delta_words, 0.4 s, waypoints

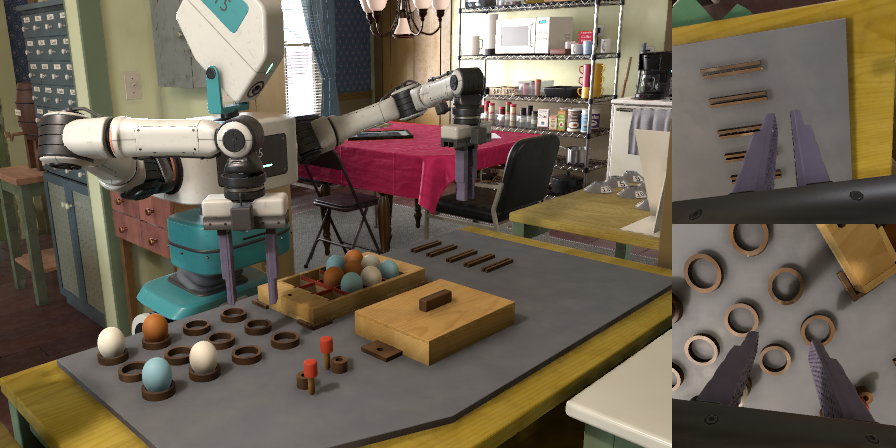R -148 395 1028, 1 100 1, 100 -1 -5, 56. L 291 357 1538, 0 100 0, 74 0 67, 16. Base. Camera 494, -1 26 96, 100 3 0

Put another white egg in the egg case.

R left 65 down 12 near 103 tipaway 0 L right 0 tipaway 0 B500500500
